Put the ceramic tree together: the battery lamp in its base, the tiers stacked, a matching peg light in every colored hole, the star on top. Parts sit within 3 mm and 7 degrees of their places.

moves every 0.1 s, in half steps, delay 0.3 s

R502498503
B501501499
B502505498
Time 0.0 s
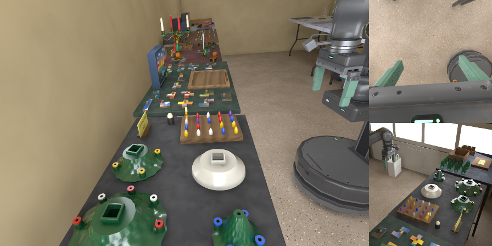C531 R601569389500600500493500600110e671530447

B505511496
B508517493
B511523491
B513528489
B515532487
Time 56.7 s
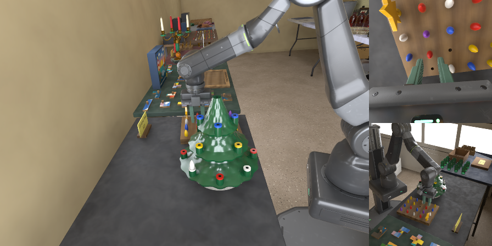C531 R505604428500600500600500491027e571495388

R502516499
R502504499
hold
R502498499500500500472
hold
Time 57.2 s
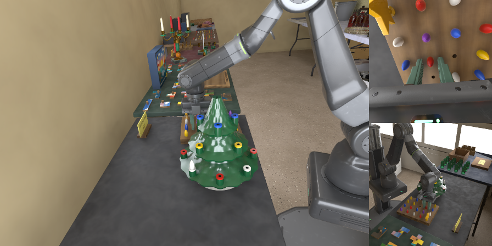C531 R505611428500600500600500491027e568497389

hold
hold
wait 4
R502470499
R500440496
R490424480
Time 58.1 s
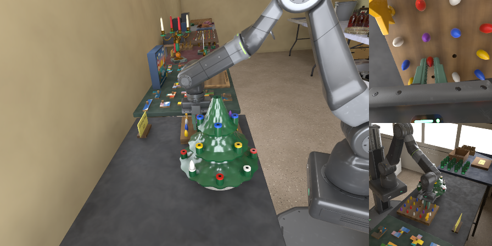C531 R505611428500600500600500491012e568497389

R476422460
R467428436
R462440420
R465452409
R469458405
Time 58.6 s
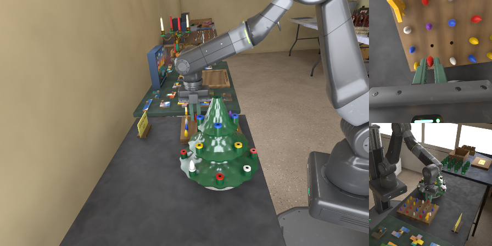C531 R502597423500600500600500491012e573493385

R475464399
R480470396
R489476395
R498480394
R508484393
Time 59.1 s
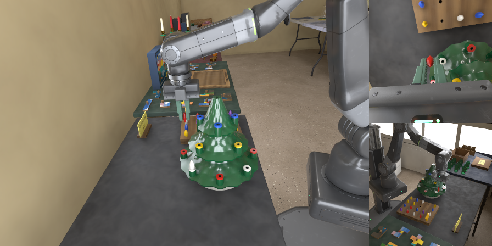C531 R492583396500600500600500491012e576491372

R520488393
R531494395
R543500400
R557508408
R566514419
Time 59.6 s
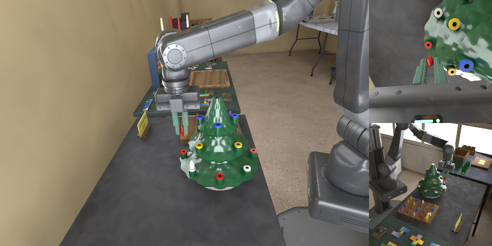C531 R493579369500600500600500491012e580489364

R572526441
R569536464500500500500
R549536492
R526532508
R511518510
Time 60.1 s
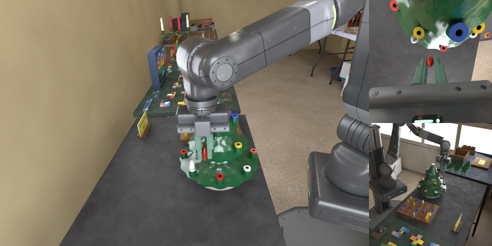C531 R508582346500600500600500491012e591485358

R503504505
hold
hold
hold
hold
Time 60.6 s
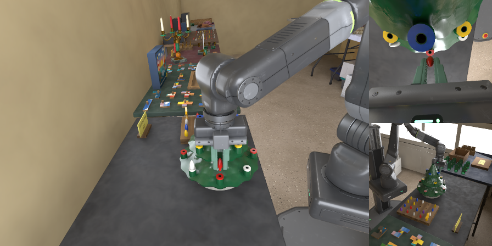C531 R515589345500600500600500491012e594484358

R502500503
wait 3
R501506502
R502512503
R502510503
hold
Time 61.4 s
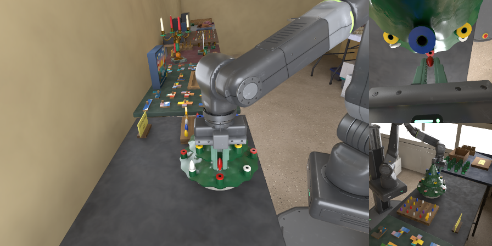C531 R515590346500600500600500491012e594484358

hold
hold
R501508502
R502518499
R502520499
R500518500
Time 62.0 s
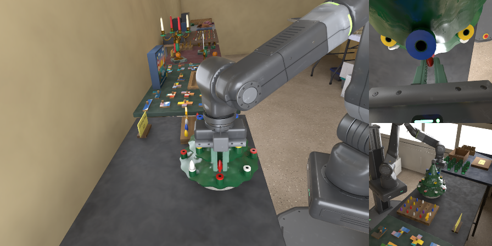C531 R515592346500600500600500491012e593485358

R501516502
R501516502
R501520502
R501522502
R503518501
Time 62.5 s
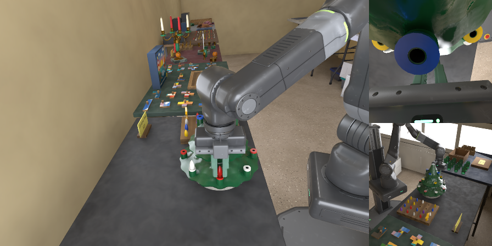C531 R515596346500600500600500491012e591485357

hold
R504506502
R504500502
R503498501
hold
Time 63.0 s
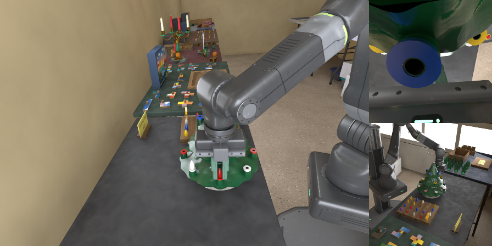C531 R515598346500600501600500491012e590486356

hold
R501498502500500500516
hold
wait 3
R503500501
R500490493
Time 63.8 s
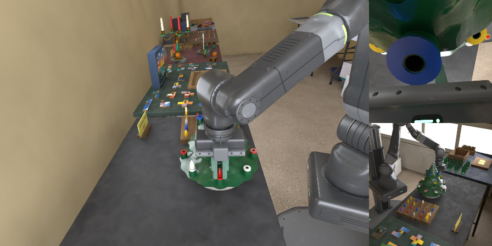C531 R515598346500600500600500491012e590486357

R498470480
R483458480500498500500
R460456491500492500500
R435464513500486500500
R423474539500482500500
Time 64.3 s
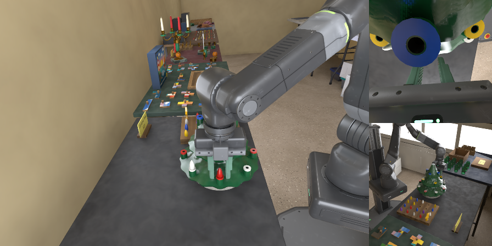C531 R514593343500600500600500492028e591485356

R424482559498480501500
R432488573498480501500
R446490586500480500500
R461492595500478500500
R480492600501478502500
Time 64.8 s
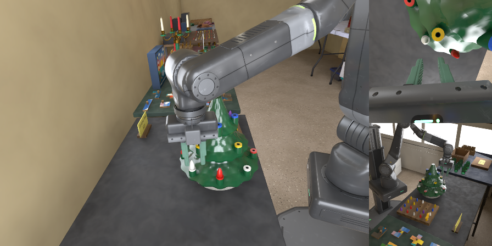C531 R498586350500600500600500505028e581489357

R500492602501480502500
R520490600501480502500
R534490596500480500500
R548492592500480500500
R557494587500480500500
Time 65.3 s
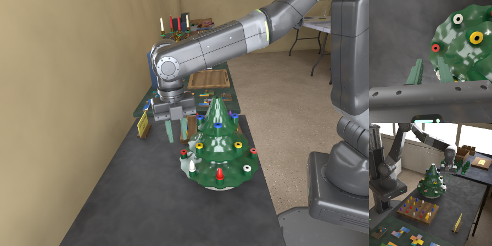C531 R489584378500600500596500526028e575491368

R563498583502480499500
R568506578503480501500
R568522571501480502500
R567538565500478500500
R554556552502480499500
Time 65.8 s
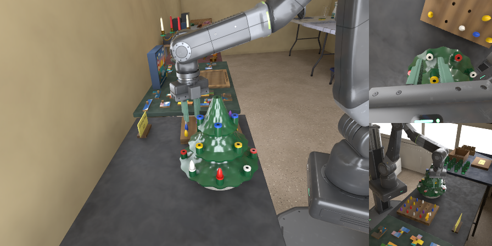C531 R501583400500600499590500543028e582488374

R537568534502482499500
R522566517502486499500
R509552507500492500500
R503530501500496500500
hold
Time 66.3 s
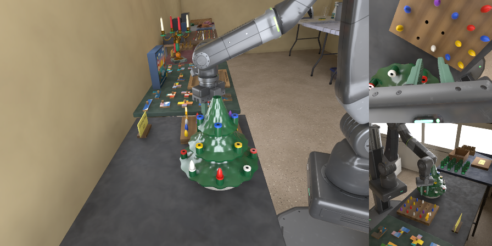C531 R516595416500600500581500559028e586487380

R502500499
hold
hold
hold
hold
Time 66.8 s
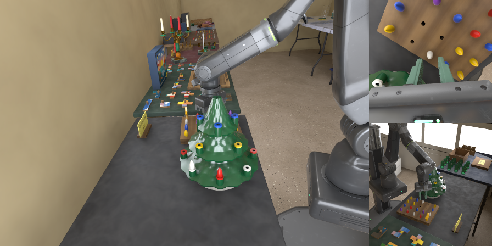C531 R517603417500600500578500562028e582489381

hold
R501498497
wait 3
R503520501
R503538501
R502540499
R502530499
R502516499
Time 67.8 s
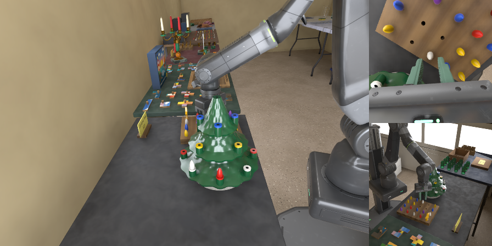C531 R517607417500600500578500562028e580490382

hold
hold
R502498499500500500472
hold
hold
hold
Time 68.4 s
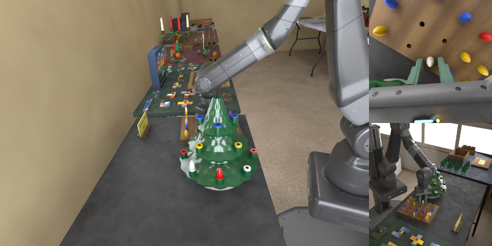C531 R517611416500600500578500562028e577491383

hold
hold
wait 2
R502474499
R503448498
R517434490
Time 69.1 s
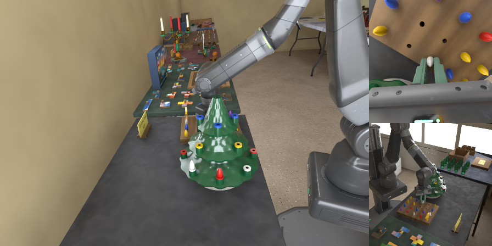C531 R517611416500600500578500562012e577491382

R534434480
R553440464
R564450448
R566460435500498500500
R564466427
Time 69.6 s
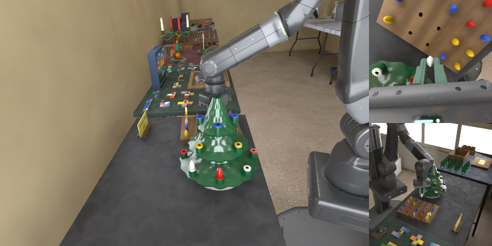C531 R524596412500600500578500562012e592485377

R556472422
R548474416
R536478409
R527480405
R516484402499498498500
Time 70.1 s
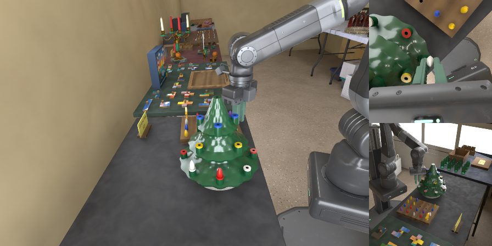C531 R539587394499600501578500563012e612480371

R503488400
R492494400
R479502403
R469514416
R462522436
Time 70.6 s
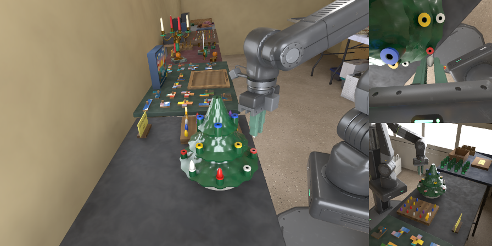C531 R544583368500600501577499564012e625480370

R466526467498498501500
R477526493
R489516502498500501500
R497504502
hold
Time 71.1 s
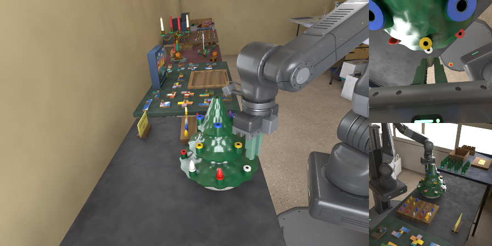C531 R536588352500600500577500564012e613480365

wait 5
R501500502
hold
hold
R499508503
R499514503
R501510502
hold
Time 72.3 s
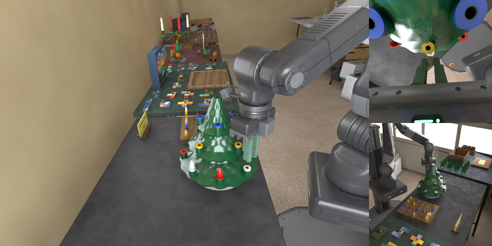C531 R535589352500600500577500564012e611480365

hold
hold
R500510500
R500520500
R501520502
R501516502
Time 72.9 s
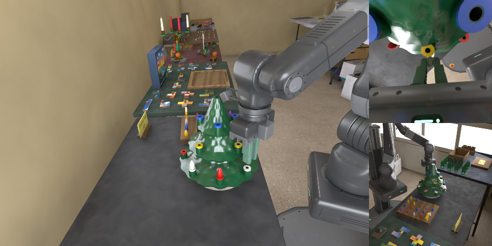C531 R535591352500600500577500564012e610481364

R501516502
R500518500
R500520500
R503520501
R503514501
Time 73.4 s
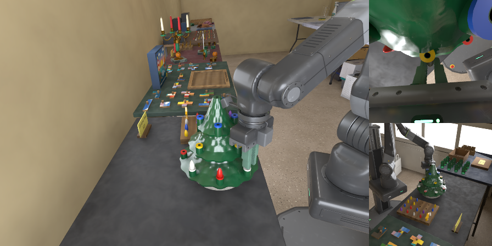C531 R535596352500600500577500564012e607481363

hold
R501504502
R501498502
R503498501
hold
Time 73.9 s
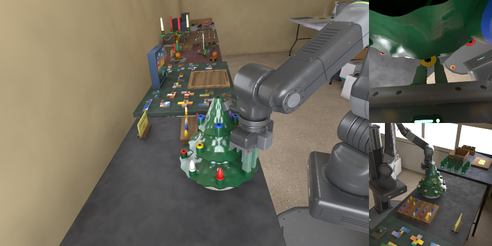C531 R535598352499600500577500564012e606481363

hold
R503498501500500500515
hold
hold
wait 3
R504490495
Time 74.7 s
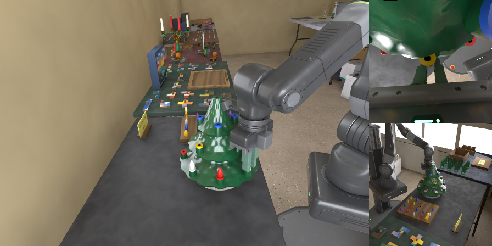C531 R535598352500600500577500564024e607481363

R513472487
R524456497500496500500
R529450522500490500500
R530454554500486500500
R526462580499482498500
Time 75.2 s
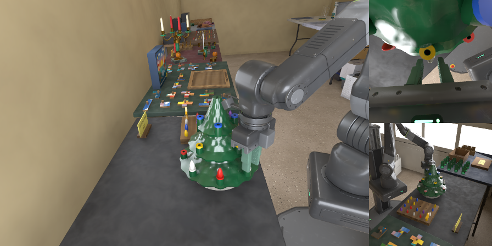C531 R536595351500600500577500564027e610481364

R520474595499478498500
R511486601502478499500
R503496603503478501500
R494506604502478499500
R485514604502478499500
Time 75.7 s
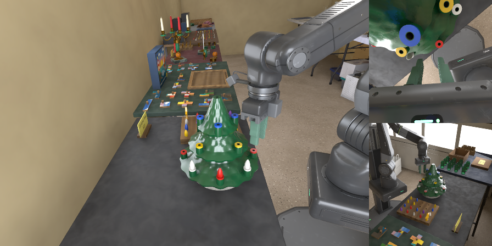C531 R544583369500600499565501576027e624480370

R477522602502478499500
R472524601500478500500
R468522598501478502500
R470520599503478501500
R473520600503478501500
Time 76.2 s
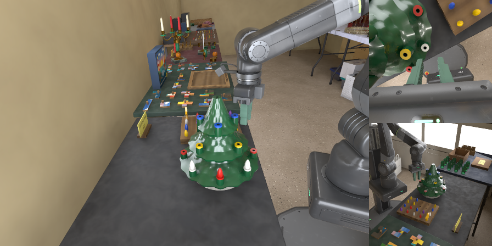C531 R540586396500600499548501588027e613480371

R474522601503478501500
R479526601502478499500
R484532594500480500500
R485540581501480502500
R491542559503484501500
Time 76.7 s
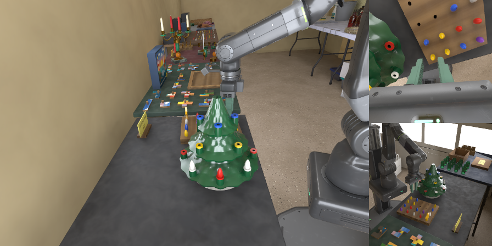C531 R533591421500600500531501595027e599483379

R495538531503492501500
R499526510
R501512502500498500500
hold
hold
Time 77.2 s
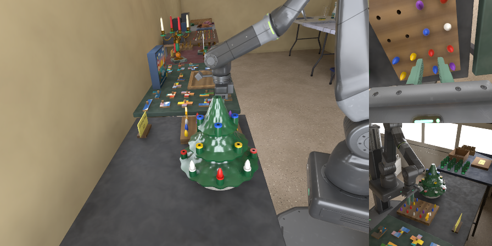C531 R530601439500600500516500599027e586488390

hold
hold
hold
R502498496
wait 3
R502518499
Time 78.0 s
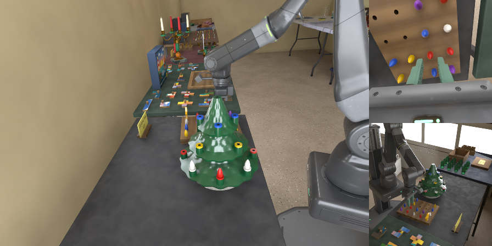C531 R530603439500600500515500599027e586489390

R502538499
R500540500
R502530499
R502516499
hold
hold
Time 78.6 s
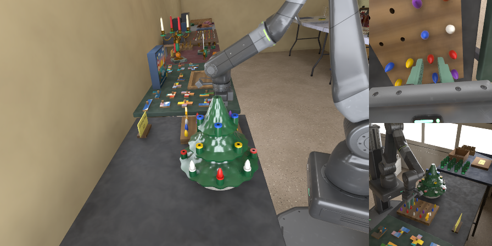C531 R530609439500600500515500599027e582490392

R502498499500500500472
hold
hold
hold
hold
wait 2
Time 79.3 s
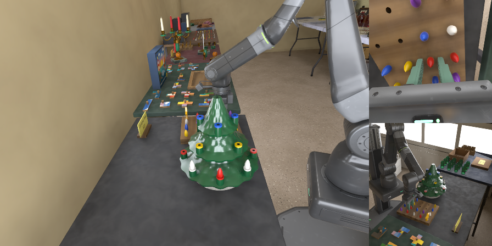C531 R530611439500600500515500599013e581491393

hold
R502472499
R502444496
R508430479
R514434457
R522442431500498500500
R528452414500496500500
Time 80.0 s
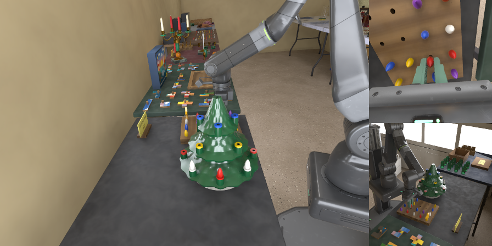C531 R530604439500600500515500599012e587488389

R533460406
R535466407500498500500
R537470406
R538472403497496499500
R535474402
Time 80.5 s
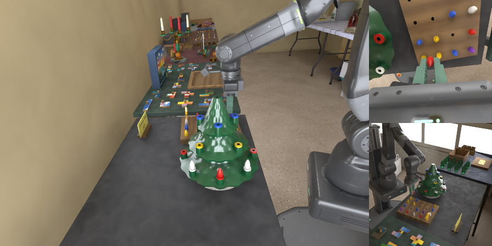C531 R536591420500600500513500599012e601482378

R532478402500498500500
R524488400500498500500
R516496398497496499500
R504510405
R493522418
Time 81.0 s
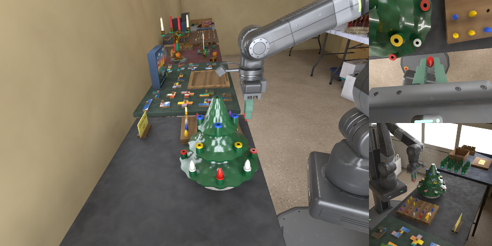C531 R546584394500600501511499599012e623480369

R484528446
R481528476498498501500
R489518493
R496506498500500500500
hold
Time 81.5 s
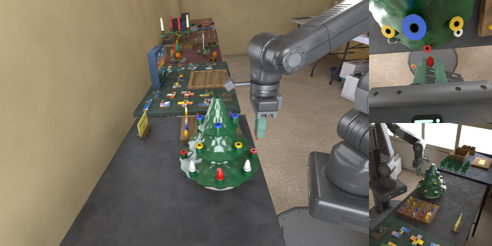C531 R546587371500600500509500600012e625480370

hold
hold
hold
R499500503
hold
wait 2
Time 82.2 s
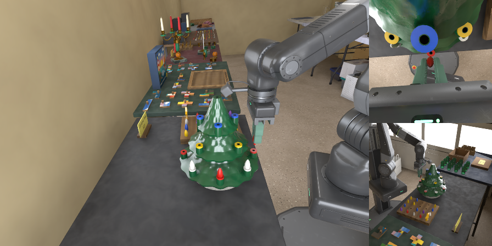C531 R545589370500600500509500600012e622480369

R499508503
R499514503
hold
R500502500
hold
hold
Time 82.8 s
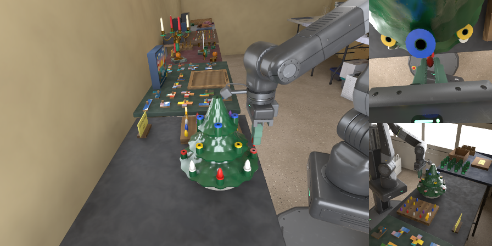C531 R544591371500600500509500600012e621480369

R500510500
R500520500
R500520500
R503518501
R503516501
R500516500
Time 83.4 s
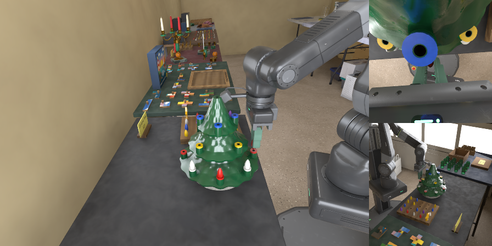C531 R544594371500600500509500600012e619480368

R500520500
R500520500
R500516500
R500512500
R500504500
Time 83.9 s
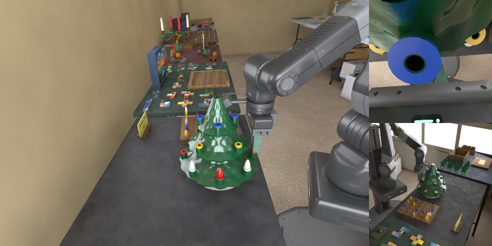C531 R544598371500600500509500600013e616480368

R500498500
R501498502
hold
hold
R500498500500500500515
hold
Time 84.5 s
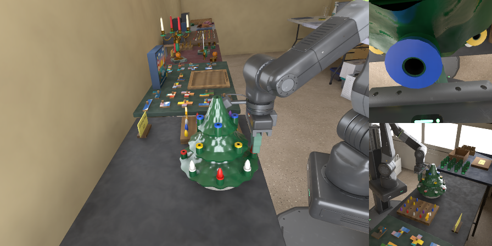C531 R544598371500600500509500600012e615480368

hold
hold
hold
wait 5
R508488502
R523470503
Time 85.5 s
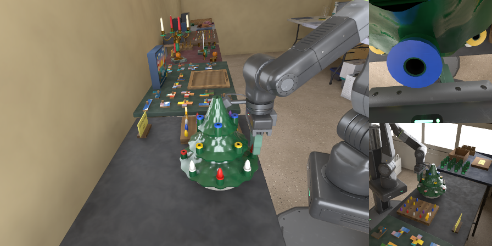C531 R544598371500600500509500600027e615480368

R527458519500496500500
R519456547500488500500
R502464573500480500500
R484476591500476500500
R473486600502474499500
R466496604502474499500
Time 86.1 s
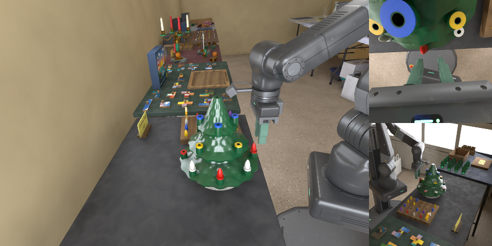C531 R549590376500600500505500600027e625480370

R461504602502474499500
R457510600502474499500
R453512598500474500500
R452514599501474502500
R452516599503472501500
